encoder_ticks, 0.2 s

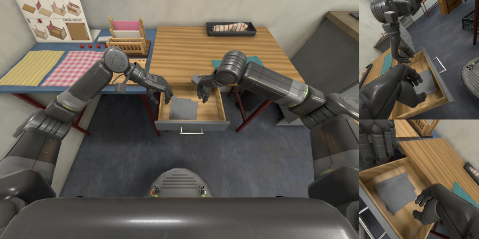R joints 75 40 -70 112 58 -81 49, 480 -108 846, -18 -2 -98, 93 32 -18, 16, tips 15 31 124, 21 62 126, 4 63 126, -13 63 122, -27 65 109. L joints 62 38 -51 104 90 -78 -30, 446 80 868, -4 -5 -100, -7 100 -5, 26, tips 15 -26 124, 21 -67 125, 4 -67 125, -12 -68 121, -28 -70 109. Torso joints 221. Base. Head 0 54. Camera 119 0 1290, 49 0 -87, 0 -100 0
2899,2504,1246,3318,2705,1123,2606,16,15,31,124,21,62,126,4,63,126,-13,63,122,-27,65,109,2758,2476,1471,3228,3070,1159,1701,26,15,-26,124,21,-67,125,4,-67,125,-12,-68,121,-28,-70,109,221,0,0,2048,2048,2666

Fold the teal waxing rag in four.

2907,2536,1272,3329,2745,1170,2510,17,15,31,124,21,62,126,4,63,126,-13,63,122,-27,65,109,2758,2476,1471,3228,3070,1159,1701,27,15,-26,124,21,-68,125,4,-68,125,-12,-68,121,-28,-70,109,221,0,0,2048,2048,2666
